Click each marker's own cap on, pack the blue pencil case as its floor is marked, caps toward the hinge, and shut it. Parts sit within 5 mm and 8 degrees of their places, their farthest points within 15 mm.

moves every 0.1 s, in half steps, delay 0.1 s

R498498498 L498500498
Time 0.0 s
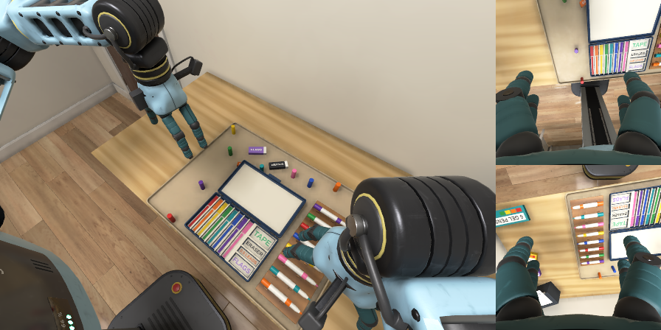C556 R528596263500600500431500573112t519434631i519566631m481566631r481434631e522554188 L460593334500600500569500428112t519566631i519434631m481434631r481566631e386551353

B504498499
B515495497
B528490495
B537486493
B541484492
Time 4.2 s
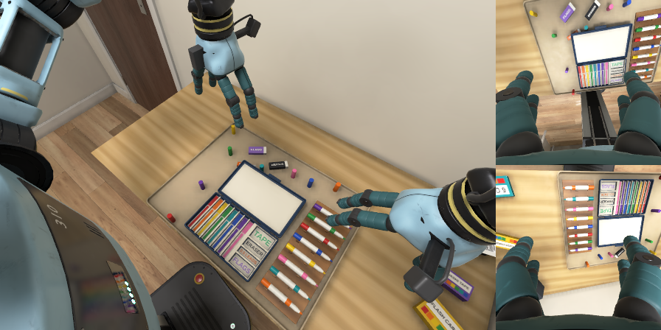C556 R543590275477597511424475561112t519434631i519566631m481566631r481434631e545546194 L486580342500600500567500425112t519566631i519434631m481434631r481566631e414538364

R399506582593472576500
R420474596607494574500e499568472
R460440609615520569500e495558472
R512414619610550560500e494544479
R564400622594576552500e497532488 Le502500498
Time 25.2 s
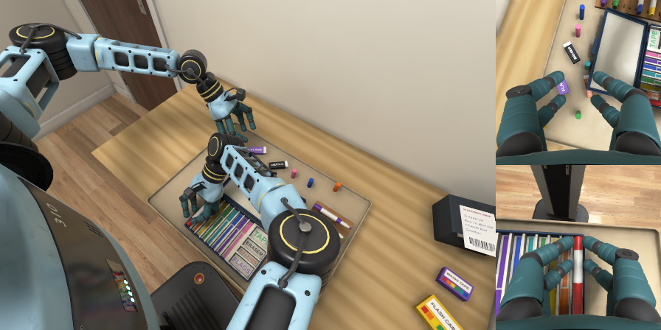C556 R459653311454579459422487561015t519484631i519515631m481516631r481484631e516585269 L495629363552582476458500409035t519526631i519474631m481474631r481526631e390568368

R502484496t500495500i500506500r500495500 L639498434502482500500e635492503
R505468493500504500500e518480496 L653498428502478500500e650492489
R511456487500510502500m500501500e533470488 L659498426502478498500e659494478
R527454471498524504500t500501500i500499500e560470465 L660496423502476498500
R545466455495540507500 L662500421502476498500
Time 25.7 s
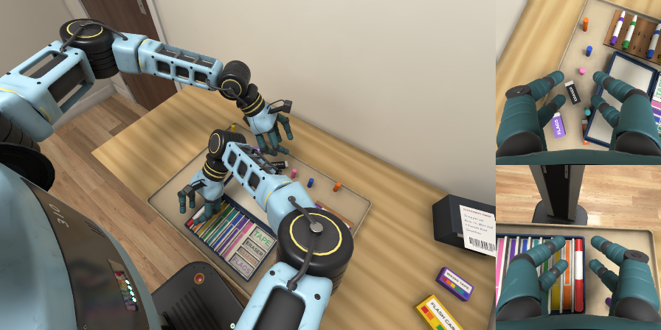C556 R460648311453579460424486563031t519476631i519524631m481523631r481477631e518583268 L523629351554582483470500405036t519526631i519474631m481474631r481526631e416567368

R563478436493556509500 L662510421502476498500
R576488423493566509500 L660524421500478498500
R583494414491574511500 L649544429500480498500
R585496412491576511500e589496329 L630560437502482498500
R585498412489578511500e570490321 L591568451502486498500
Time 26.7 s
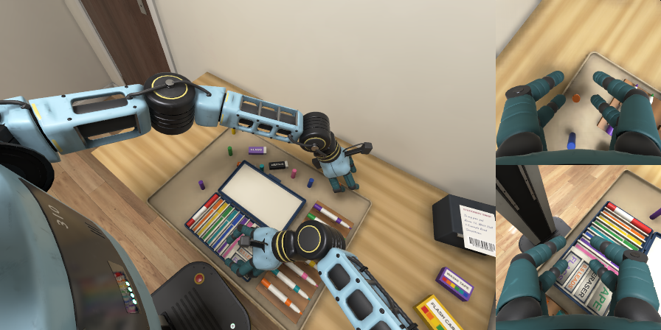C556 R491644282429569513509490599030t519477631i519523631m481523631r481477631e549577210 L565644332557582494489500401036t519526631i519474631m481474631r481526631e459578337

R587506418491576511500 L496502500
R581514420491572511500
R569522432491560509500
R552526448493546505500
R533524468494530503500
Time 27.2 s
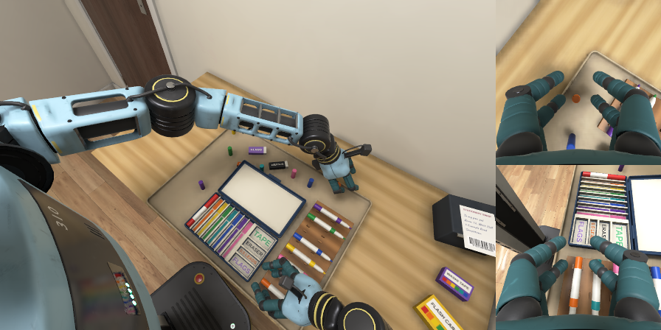C556 R508646267438565543555498583030t519477631i519523631m481523631r481477631e540573179 L565645332557582495490500401036t519526631i519474631m481474631r481526631e460579337

R516518484
hold
R500504498500502500500
hold
hold
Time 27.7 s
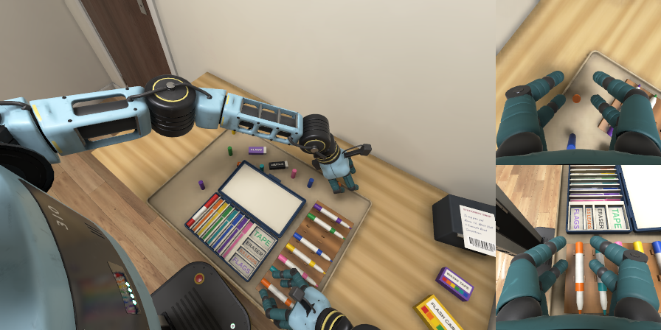C556 R511649264441566548563500578030t519477631i519523631m481523631r481477631e537572174 L565645332557582495490500401036t519526631i519474631m481474631r481526631e460579337

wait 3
R496498502 L494498501
R494498503 L492498503
hold
R496498502
hold
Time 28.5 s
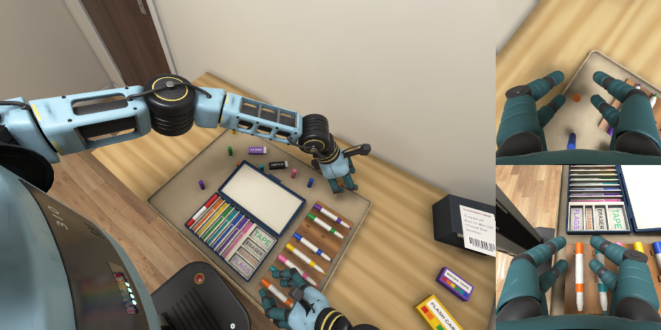C556 R511649265441565548563500578030t519477631i519523631m481523631r481477631e538572174 L565645333557582495490500401036t519526631i519474631m481474631r481526631e459579337

hold
hold
R498512500t500505500i500495500m500495500r500506500 L498508502t500495500i500505500m500505500r500495500
R500524502 L500518504
R500532502t500505500i500495500m500495500 L500526502t500495500i500505500m500505500r500495500
R500530502t500505500i500495500m500495500r500506500 L500530500t500495500i500505500m500505500r500495500
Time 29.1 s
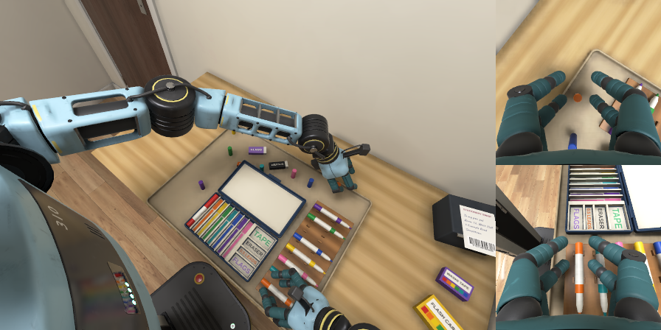C556 R511651265441565548563500578023t519480631i519520631m481520631r481481631e538573175 L565646333557582495490500401030t519523631i519477631m481477631r481523631e459580337

R498520500t500505500i500495500m500495500r500506500 L498526500t500495500i500505500m500505500r500495500
Rt500505500i500495500m500495500r500506500 L496518500t500495500i500505500m500505500r500495500
Rt500505500i500495500m500495500r500506500 Lt500495500i500505500m500505500r500495500
Rt500505500i500495500m500495500r500500499 Lt500495500i500505500m500505500r500495500
Rt500505500i500495500m500499500 Lt500495500i500505500m500505500r500495500
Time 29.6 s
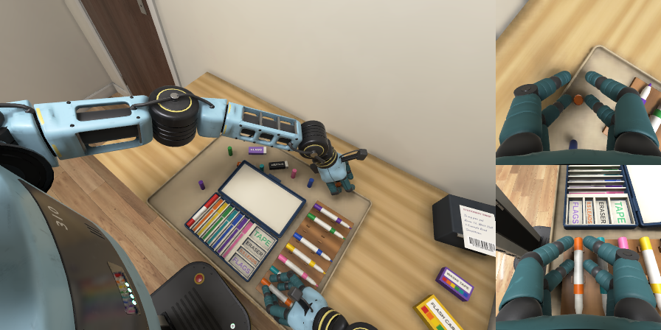C556 R511654265441565548563500578009t519488631i519513631m481514631r481487632e539574176 L565651333557582494490500401016t519515631i519484631m481484631r481516631e460583333

Rt500505500i500495500 Lt500495500i500505500m500505500r500495500
Rt500505500i500495500m500501500r500501500 Lt500495500i500505500m500501500r500499500
Rt500501499i500498499m500497499r500502499 Lt500495500i500505500r500500499
Rt500503498i500494497m500492498r500507498 Lt500495500i500505500m500500499r500500499
Rt500506496i500490494m500487495r500512495 Li500505500
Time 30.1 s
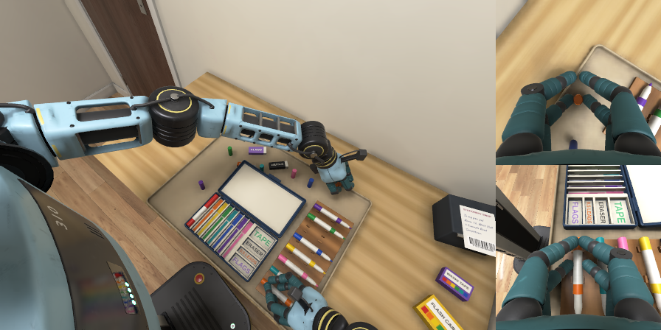C556 R511655265441565548563500578000t519494631i519508632m481513631r481486631e539574176 L565651333557582495490500401001t519508631i519491631m481486632r481514632e460583333

R498498500t500508496i500488494m500485494r500514494 L498492500t500499499i500503499m500505498r500495499
R498492500t500501499i500497498m500495498r500505498 L496478500t500496497i500507496m500510496r500490497
R496476500i500498499r500504499 L496442498t500498498i500504497m500507498r500494498
R496458500500498498500 L494406497t500498499
R493438507501490490500i500498499 L483370492498506500500
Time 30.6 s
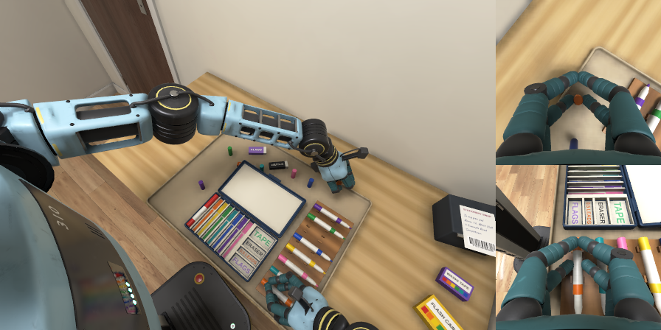C556 R511654265441565548563500578000t519494630i519507630m481512631r481486631e539574176 L565648333557582495490500400000t519506630i519493631m481487631r481513631e460581335

R487428514504482479500 L464350484496514500500
R481430524506468465500i500497499 L432358468494528501500
R474440533509456453500 L398382451490540501500
R470460540510448443500e532490553 L368422439488552501500
R471480542511444436500e540488566 L351456430486560504500
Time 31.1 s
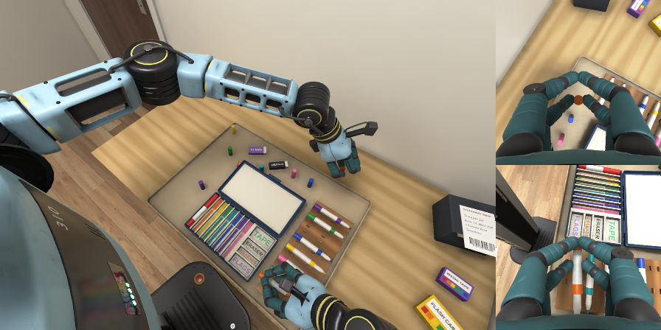C556 R509641268446573541550489586000t519493630i519507630m481511631r481486631e539571175 L557623329556582487479498402000t519506630i519493630m481487631r481513631e451567350

R473496543511442434500e542494584 L343480425484566504500
R476506541510440432500e540496590 L340494422484566504500
R479510543512440432500 L342502421484566504500
R481512542512440432500 L348508425484564504500
R483512542512440432500 L372510438486554504500
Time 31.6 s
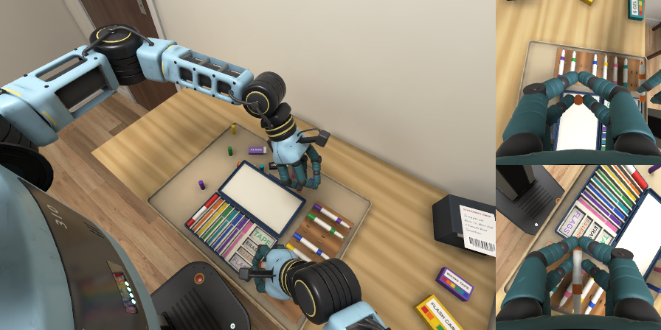C556 R504641276469590529502470595000t519493630i519507630m481511631r481486631e546570191 L527618314543580459441490420000t519506630i519493630m481487631r481513631e432567363

R485512542512440432500 L402510453488542503500e455518515
R489514542513440434500 L438508469492528503500
R491514541513440434500e503500610
R493516543513440434500 L485502492
R495520543513440434500
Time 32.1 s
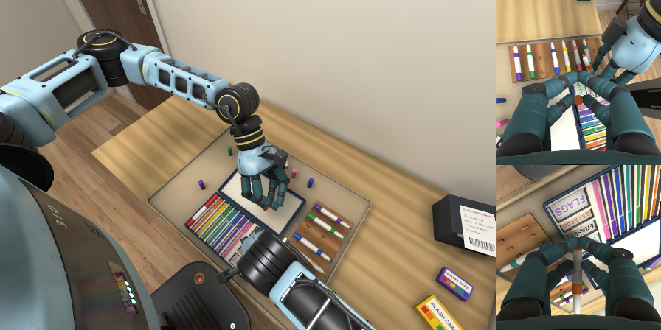C556 R503644284500595530450473582000t519493630i519507630m481511631r481486631e550570211 L509619305529578444422485439000t519506630i519493630m481487631r481513631e423571366

R497524541511444438500
R498526536510450445500
R499524526507464459500
R498522516505476473500
R499516508
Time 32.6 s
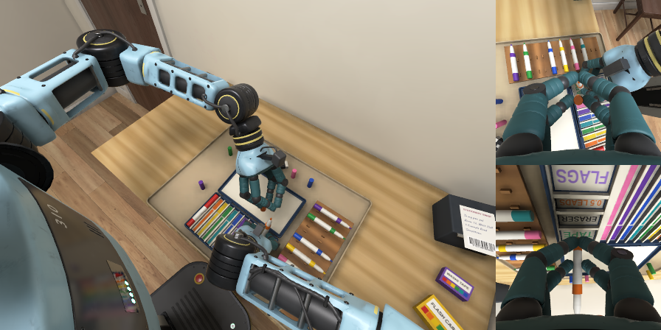C556 R503648293524588542417496556000t519493630i519507630m481511631r481486631e548572229 L508619304528577443422484440000t519506630i519493630m481487631r481513631e423571366

hold
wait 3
R500500498
hold
L500500498
hold
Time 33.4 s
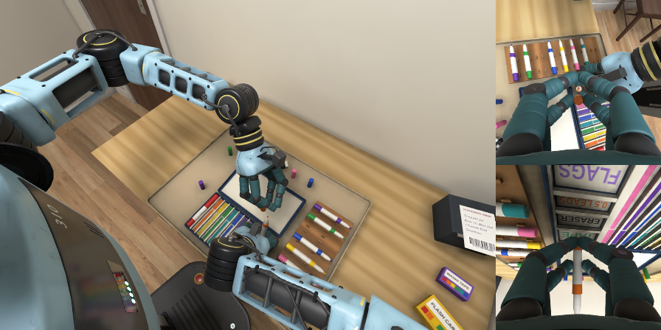C556 R503651294527586544414500552000t519493630i519507630m481511631r481486631e547573232 L508619304528577443422484440000t519506630i519493630m481487631r481513631e423571366

hold
L500500498
L502500496
L510500485
L517500474500500502500
L517506472
L512514479
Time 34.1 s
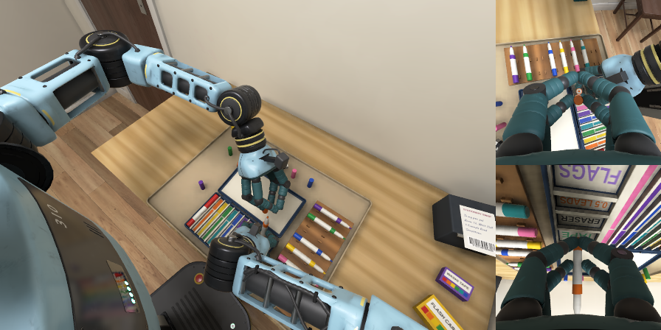C556 R503651294527586544414500552000t519493630i519507630m481511631r481486631e547573231 L510620303528577443422484440000t519506630i519493630m481487631r481513631e425571365

R498502498 L502526486
R498504500 L497534490
R498506500 L495540493
R498506500 L495540494
R498506498 L495534494
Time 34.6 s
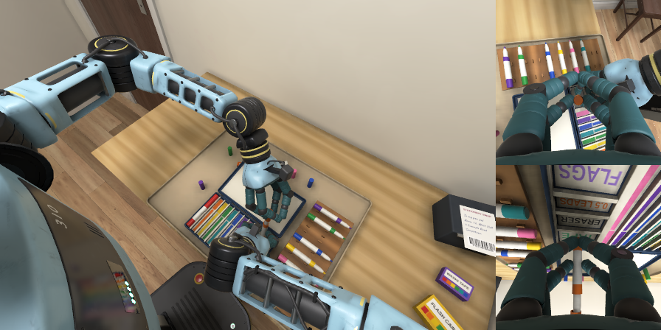C556 R503651294527586544414500552000t519493630i519507630m481511631r481486631e547574232 L511625300527578443422483440000t519506630i519493630m481487631r481513631e428573364

L495526494
hold
L498506498
hold
hold
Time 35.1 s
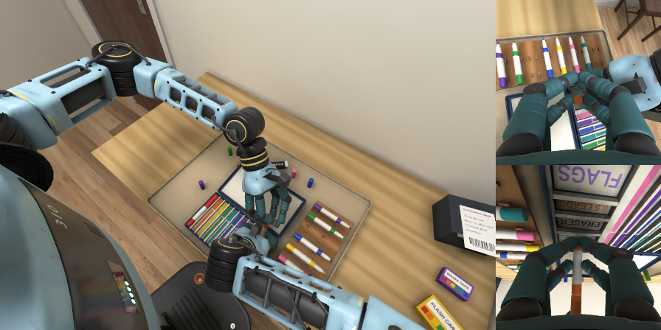C556 R503652294527586544414500552000t519493630i519507630m481511631r481485631e547574232 L511630299527578443422483440000t519506630i519493630m481487631r481513631e428575364

hold
hold
R500500498
hold
hold
R500500498 L498498498i500503499
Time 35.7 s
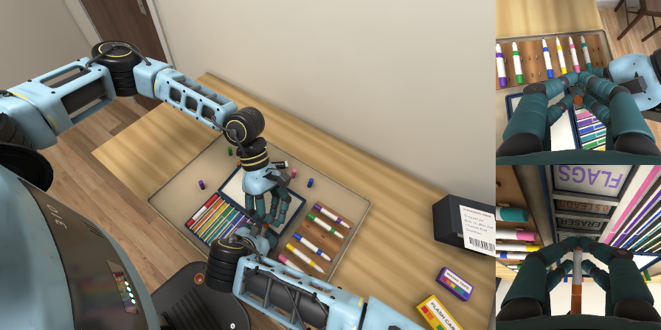C556 R503652294527586544414500552000t519493630i519507630m481511631r481486631e547574232 L511630299527578443422483440000t519506630i519493630m481487631r481513631e428575364

L500494498t500501500i500501500m500504499r500496499
L500486500t500506500i500496500m500500499r500500499
L500480502t500509501i500492501m500497500r500502500
L500474502t500508501i500492501m500497500r500503500
L500472502m500497500
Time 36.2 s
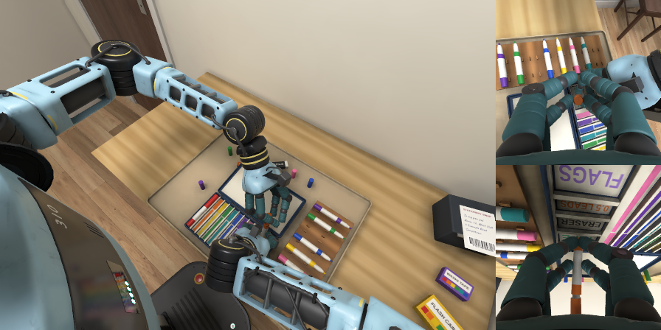C556 R503652294527586544414500552000t519493630i519507630m481511631r481486631e547574231 L511628299527578443422483440005t519511631i519490631m481486631r481514631e428575364

L500478502t500502500i500497500m500499500
hold
hold
hold
hold
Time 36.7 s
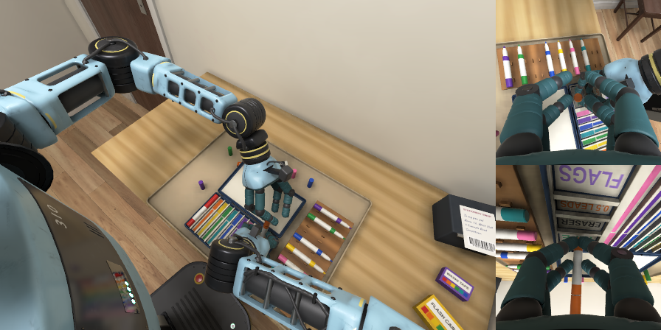C556 R503652294527586544414500552000t519493630i519507630m481511631r481486631e547574231 L511625300527578443422483440015t519516631i519484631m481484631r481516631e428573364

L500498498t500495500i500505500m500505500r500495500
L500500496
L500504496t500495500i500505500m500505500r500495500
L499510494t500495500i500505500m500505500r500495500
L498516496t500495500i500505500m500505500r500495500
R500500500 L498520496t500495500i500505500m500505500r500495500
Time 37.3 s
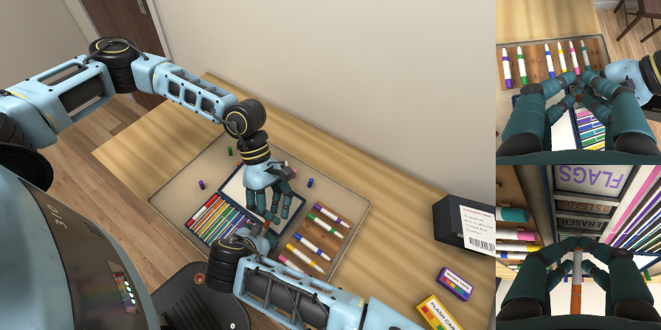C556 R503652294527586544414500552000t519493630i519507630m481511631r481486631e547574231 L511625299527578443422483440004t519510631i519489631m481489631r481511631e428574364

L496520496t500496500i500505500m500505500r500495500
L496520496t500497499i500504499m500504499r500496499
L496524496t500493497i500510496m500509496r500491496
L498526496t500495498i500507497m500507498r500493498
L498524496m500506498
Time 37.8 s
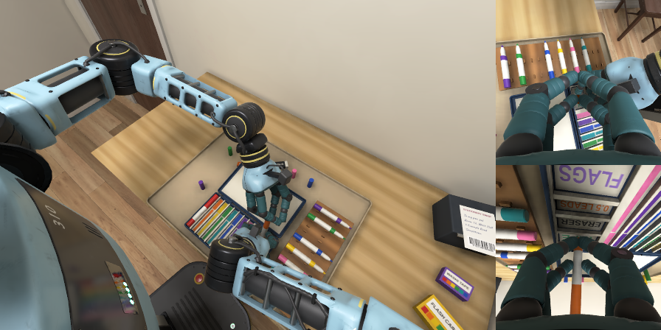C556 R503652294527586544414500552000t519493630i519507630m481511631r481486631e547574231 L511627299528578443422484440000t519506631i519493632m481493631r481508631e428575364

Lr500494498
L496514496t500497498i500506497
L496502496
R500500498 L498486498i500505497
L500472500
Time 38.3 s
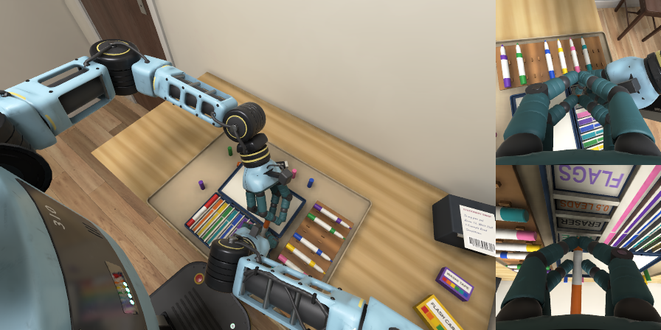C556 R503652294527586544414500552000t519493630i519507630m481511631r481486631e547574231 L511627299527578443422483440000t519506631i519494631m481493631r481508631e428575364

L502470500
hold
Lt500497499
hold
Lt500498499
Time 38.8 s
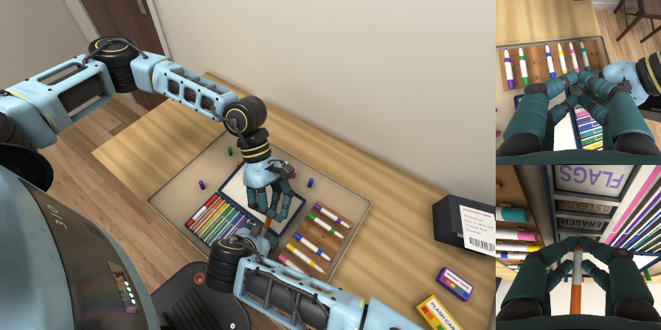C556 R503652294527586544414500552000t519493630i519507630m481511631r481486631e547574231 L511623300527578443422483440000t519506631i519493631m481494631r481507631e428573364

L498500500i500504498
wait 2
R498494500 L497492506t500500499i500502499m500502499r500498499
R498488500 L492482519502498500500t500509500i500493500m500493500r500507500
R496478500 L484470550502492500500t500518501i500482501m500483501r500516501
R492470501496500502500 L474462586504488498500t500520500i500480500m500481500r500519500e436474523
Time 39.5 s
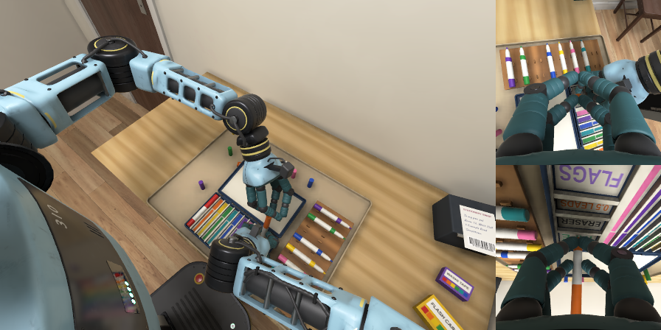C556 R503651294527586544414500552000t519493630i519507630m481511631r481486631e547574231 L511622301527578443422483440000t519508630i519492631m481493631r481508631e427573364

R475470507485500512500e500474516 L461466621506482497500t500513500i500485500
R455474513472498523500e493474531 L454478644508480497500r500508500
R432478522458496537500e486474550 L450490659510478497500
R413480530447494548500 L448496665510476497500i500499500
R399478536440494557500 L449500667510476497500
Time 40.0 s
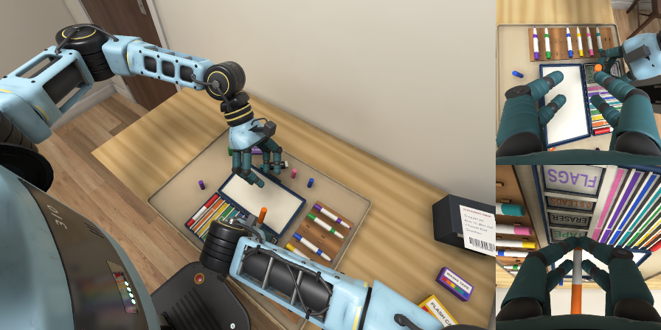C556 R498647295517593533414498551000t519493630i519507630m481511631r481486631e546570235 L504617324535579450429487431037t519527631i519473631m481474631r481526631e411569369

R394478540435494562500 L449500669510476497500t500499500i500501500
R392486542435494564500 L447500669510476497500
R394496544435494564500 L449504669510476497500
R401508546437494562500 L447522667510476497500
R408520543442496557500 L450546665510476497500
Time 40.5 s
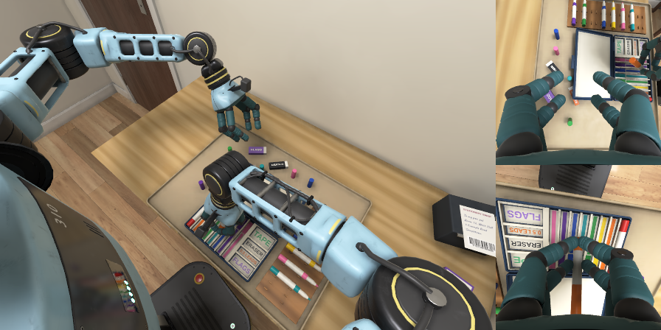C556 R477644302479597490415487552000t519493630i519507630m481511631r481486631e537574251 L494617358544581461441493419036t519526631i519473631m481474631r481526631e394568369

R427528532455496545500 L453582652510476497500
R448536520470498534500 L459610634510480499500e500526496
R473536509 L469624598508484499500e514530498
R488534501493500509500 L479618563
R496524498 L489592531
